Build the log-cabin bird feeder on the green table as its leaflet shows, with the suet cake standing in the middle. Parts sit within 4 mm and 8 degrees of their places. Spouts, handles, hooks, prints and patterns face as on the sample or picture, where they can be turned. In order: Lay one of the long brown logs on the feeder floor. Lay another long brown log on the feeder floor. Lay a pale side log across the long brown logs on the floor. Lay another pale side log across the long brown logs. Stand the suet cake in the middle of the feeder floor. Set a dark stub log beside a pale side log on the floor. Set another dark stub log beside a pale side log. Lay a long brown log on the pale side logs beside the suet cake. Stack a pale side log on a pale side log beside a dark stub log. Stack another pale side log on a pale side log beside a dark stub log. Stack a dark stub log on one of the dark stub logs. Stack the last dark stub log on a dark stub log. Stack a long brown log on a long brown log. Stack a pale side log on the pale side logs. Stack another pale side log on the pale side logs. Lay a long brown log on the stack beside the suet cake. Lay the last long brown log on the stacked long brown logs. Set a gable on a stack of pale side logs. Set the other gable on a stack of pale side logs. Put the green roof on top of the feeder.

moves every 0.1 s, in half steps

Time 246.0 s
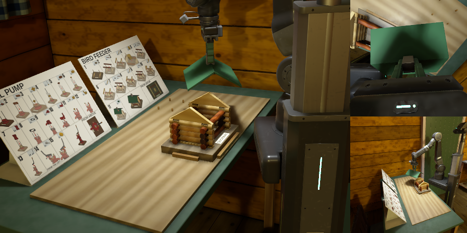C523 R527604621500600500498500600027e573490566

R476494409498536501500
R476498409500536500500
R475504410500536500500
R474512413498536501500
R474518413498534501500
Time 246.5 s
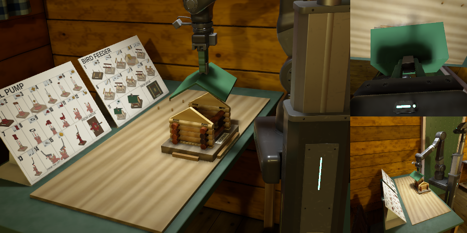C523 R520606597500600501533499594027e579489557

R478526421498528501500
R482534433498520501500
R486536450498514501500
R492534471
R496524488
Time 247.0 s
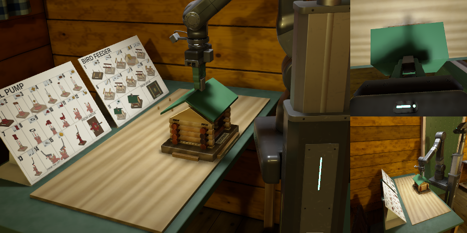C523 R516615582500600500546500589027e574489555

R499516496
R502508499
hold
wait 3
R501500502
R501500504
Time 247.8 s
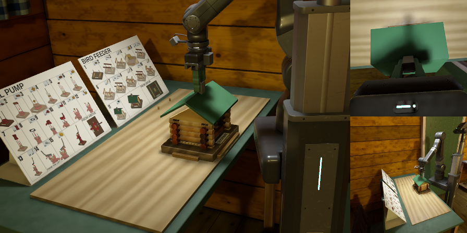C523 R515616582500600500546500589027e572489555

hold
hold
hold
R502510499
R502520499
R502522499
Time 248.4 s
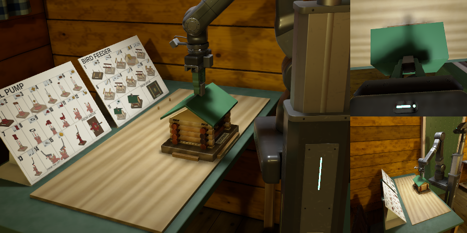C523 R515619582500600500546500589027e569490556

R502518499
R503512500
R503506500
R503502500
hold
hold
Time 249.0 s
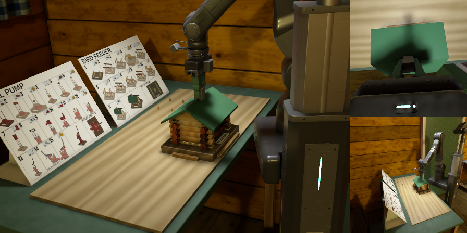C523 R515622582500600500546500589027e566490556

R503500500500500500533
hold
hold
hold
R501500502
hold
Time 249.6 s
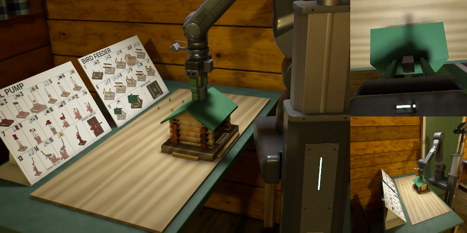C523 R515622582500600500546500589060e566491556

R501494502
R503482500
R503462500
R502440499
R510426497
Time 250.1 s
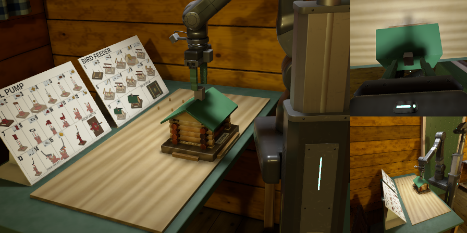C523 R515612582500600500546500589060e574489555

R528422490
R537432486
R539448484
R530462489
R518472493
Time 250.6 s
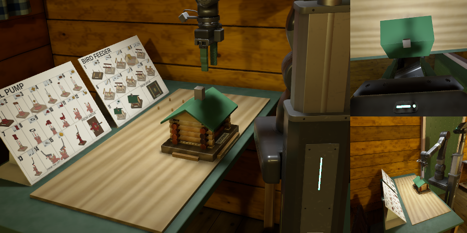C523 R524597579499600500546500589060e596488551

R509482498
R503490500
hold
R501498502
hold
hold
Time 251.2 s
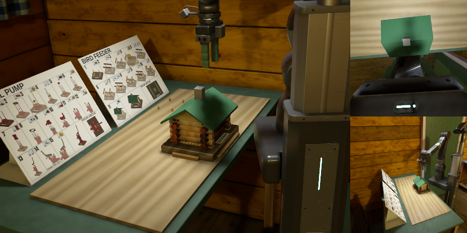C523 R525594579500600500546500589060e599488550

R502500499
hold
hold
hold
hold
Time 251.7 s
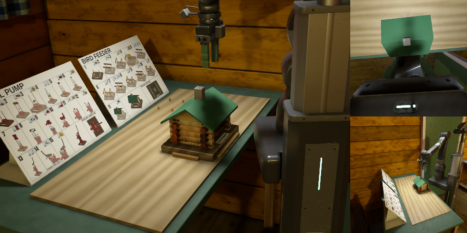C523 R525595578500600500546500589060e599488550

hold
hold
hold
hold
hold
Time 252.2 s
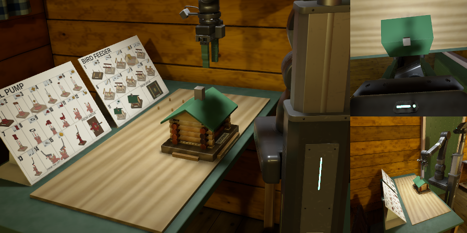C523 R525595578500600500546500589060e599488550

done
